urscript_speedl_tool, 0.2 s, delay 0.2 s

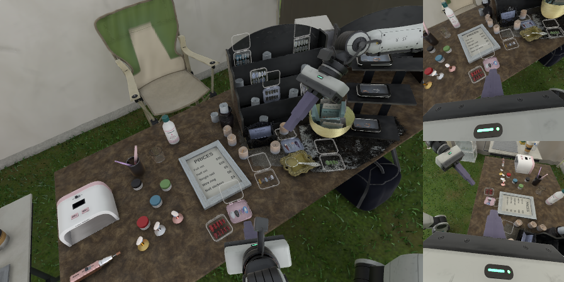R 146 498 515, -64 69 -34, -46 2 89, 0. L -6 625 280, -8 69 72, 100 3 8, 0. Camera 751, -12 71 70, 99 17 0

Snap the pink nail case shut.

speedl(in_tool([0.026, 0.079, 0.223, -0.09, -0.08, 0.10]), a=5) # right
rq_move(255) # right
speedl(in_tool([-0.040, 0.009, 0.102, 0.21, -0.05, -0.27]), a=5) # left
rq_move(255) # left
